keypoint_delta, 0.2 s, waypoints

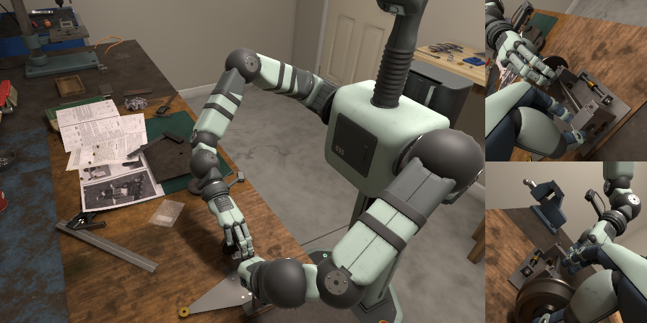R -6 595 476, 19 91 -38, 40 -42 -81, 70, tips 12 -3 104, 20 79 105, 5 79 105, -8 34 55. L 33 598 366, 0 100 0, 44 0 -90, 6, tips 14 -25 104, 13 -49 105, 5 -38 53, -9 -37 46. Base. Camera 1544, 0 60 80, 100 0 0

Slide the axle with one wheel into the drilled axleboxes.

R503500495505494490495505510t500503500i500500500m500500500r500500500 L499500501498499505503499495t503472487i505524488m500500500r500500500 B500500500
